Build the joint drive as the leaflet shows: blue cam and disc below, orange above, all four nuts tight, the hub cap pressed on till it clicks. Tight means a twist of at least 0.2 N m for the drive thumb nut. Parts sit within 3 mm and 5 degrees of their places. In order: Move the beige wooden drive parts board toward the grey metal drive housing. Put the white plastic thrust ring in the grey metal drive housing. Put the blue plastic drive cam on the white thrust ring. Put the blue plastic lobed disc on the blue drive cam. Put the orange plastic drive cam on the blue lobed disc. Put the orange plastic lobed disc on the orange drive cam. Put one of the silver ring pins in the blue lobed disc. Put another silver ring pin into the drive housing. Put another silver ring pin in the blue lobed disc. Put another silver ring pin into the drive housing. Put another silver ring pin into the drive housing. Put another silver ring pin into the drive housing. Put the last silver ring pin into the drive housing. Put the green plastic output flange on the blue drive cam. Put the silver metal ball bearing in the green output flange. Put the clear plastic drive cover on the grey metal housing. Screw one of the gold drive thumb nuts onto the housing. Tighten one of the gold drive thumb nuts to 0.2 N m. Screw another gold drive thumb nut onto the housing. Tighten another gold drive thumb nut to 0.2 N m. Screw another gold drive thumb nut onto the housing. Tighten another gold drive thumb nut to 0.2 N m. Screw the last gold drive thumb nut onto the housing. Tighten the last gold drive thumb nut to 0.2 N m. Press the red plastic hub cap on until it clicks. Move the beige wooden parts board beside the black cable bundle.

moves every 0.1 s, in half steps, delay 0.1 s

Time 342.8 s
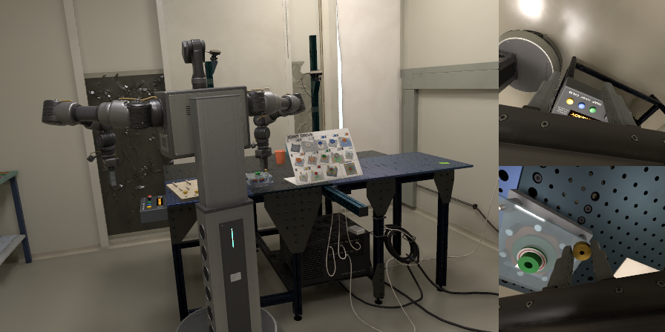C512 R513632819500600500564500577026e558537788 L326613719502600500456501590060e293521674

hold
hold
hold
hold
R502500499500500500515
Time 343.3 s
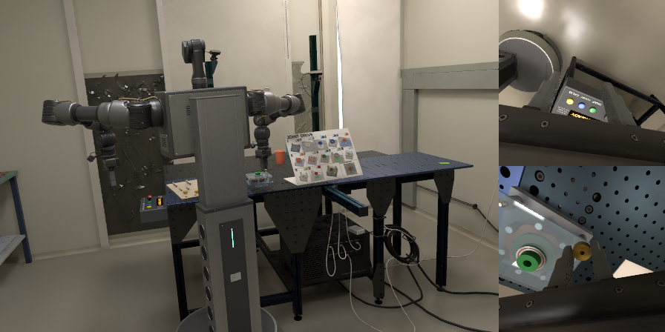C512 R513632819500600500553500585025e558538788 L326613719502600500456501590060e293521674

R502500499500500500511
hold
hold
R498492501
R496476501
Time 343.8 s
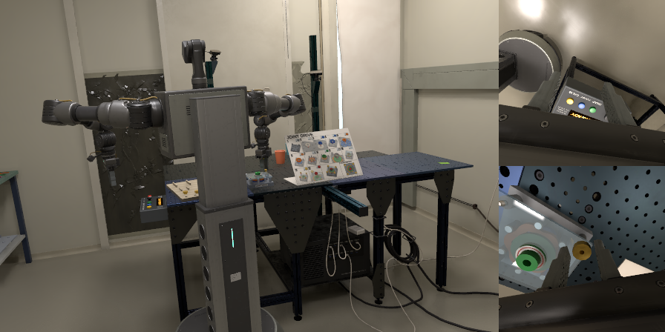C512 R513632819500600500553500585036e558537788 L326613719502600500456501590060e293521674

R481460504500494500500
R447456515500478500500e462474527
R411462526500464500500e426462548
R388480533500456500500
R381494536500452500500
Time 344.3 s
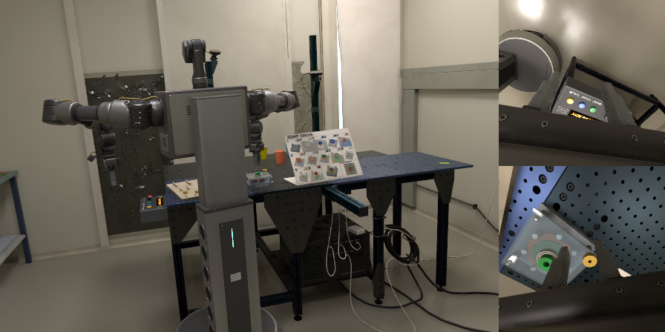C512 R500622823500600500536500593036e551532793 L326613719502600500456501590060e293521674

R379500534500452500500e383494549
R379500534500452500500e374480540
R382498534500452500500e373482531
R381498536500450500500e370490521
R379500534500452500500
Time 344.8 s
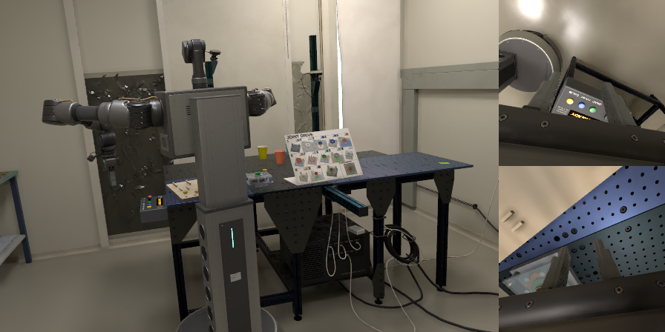C512 R469622833500600499493501600036e520528805 L326613719502600500456501590060e293521674

R379502534503452500500
R384504533503452500500
R393510532501456502500
R412522525501464502500
R441534517500476500500
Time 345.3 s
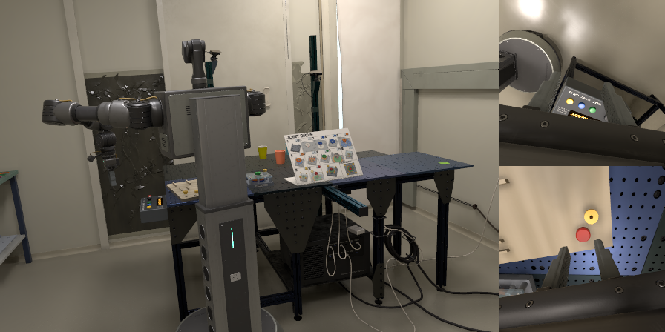C512 R439624842500600499453500588036e484530805 L326613719502600500456501590060e293521674

R470536509502488499500
R491528504503496500500
R501514502
hold
hold
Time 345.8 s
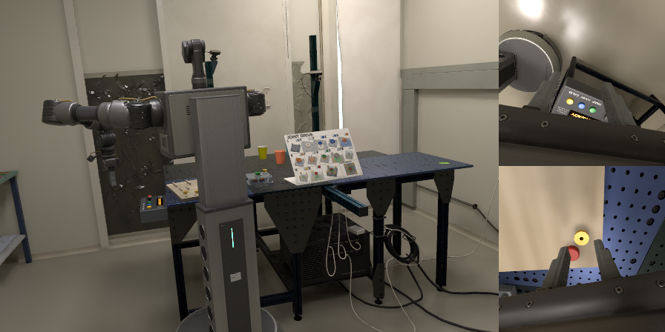C512 R433630844500600500445500584036e471537800 L326613719502600500456501590060e293521674

hold
R500516500
R502532499
R502546499
R500550500
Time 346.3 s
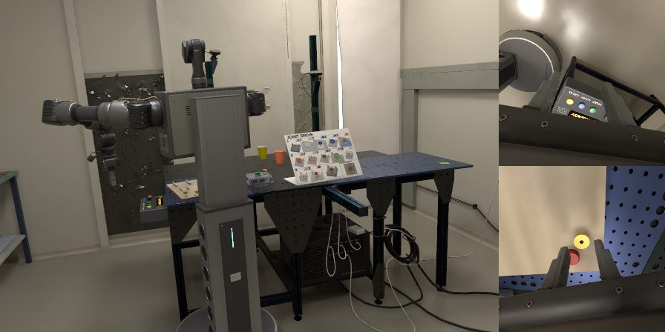C512 R433635844500600500445500584036e470539800 L326613719502600500456501590060e293521674

R500542500
R500526500
R500512500500500500500
hold
hold
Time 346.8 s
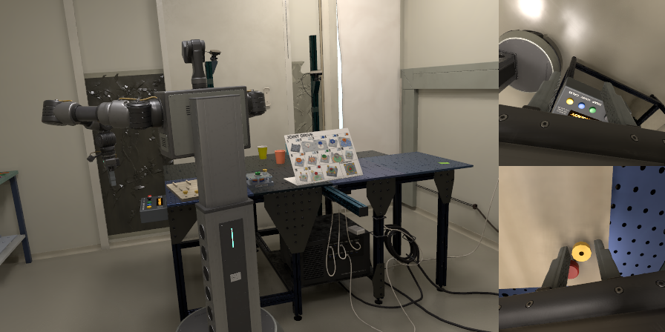C512 R433642844500600500445500584036e466547797 L326613719502600500456501590060e293521674

hold
R500500500500500500478
hold
hold
hold
hold
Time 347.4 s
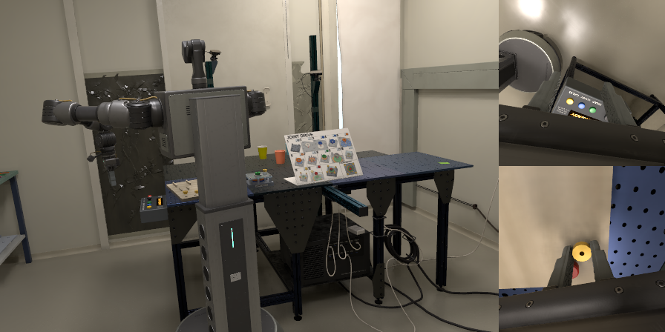C512 R433643844500600500445500584025e466547797 L326613719502600500456501590060e293521674

hold
R502496499
R502488499
R500476500
R500464500
R500450500
R502436499
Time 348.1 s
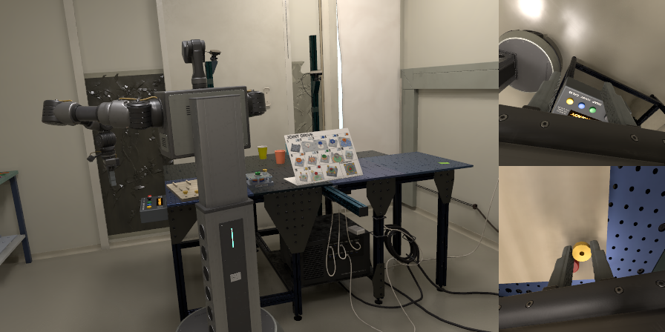C512 R433638844500600500445500584025e468543799 L326614719502600500456501590060e293521674

R514430492500486500500
R537434479500464500500
R564450462499438498500
R589474449497414500500
R603494442497398500500e621452515
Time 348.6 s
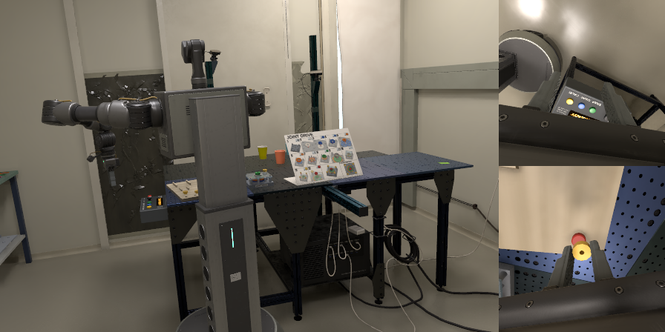C512 R440622839501600501427500568024e484528805 L326614719502600500456501590060e293521674

R608500438497392500500
R607500436497392500500
R606500435498392501500e616488491
R607500436498394501500e619506484
R608500438499394498500e621516478
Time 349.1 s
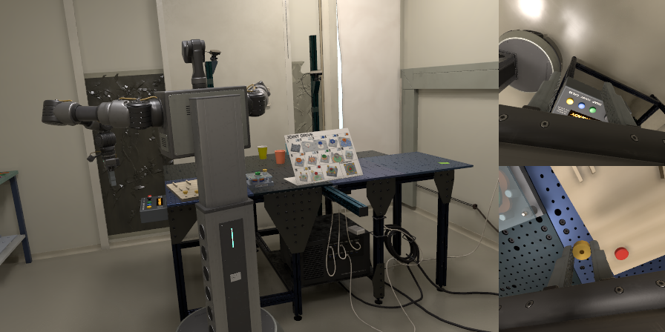C512 R467621823500600501402500479024e515519805 L326614719502600500456501590060e293521674

R608500438499392498500e618516470
R606500439499392498500
R605502438497392500500e611516453
R604500439497392500500e614518443
R602502440498396501500
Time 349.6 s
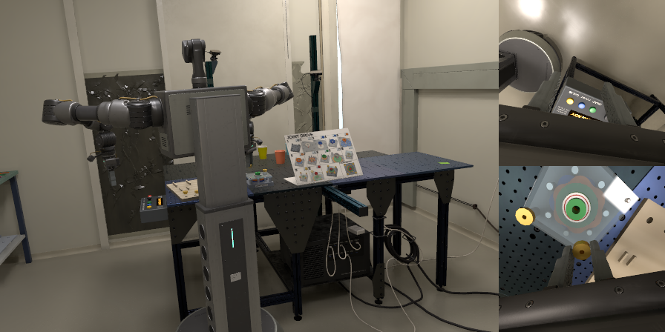C512 R495621806500600501463501407024e546522796 L326614719502600500456501590060e293521674

R597504443500402500500
R581514452499418498500
R559528463499436498500
R535534477499460498500
R517530490500482500500e514522488 Le500502500
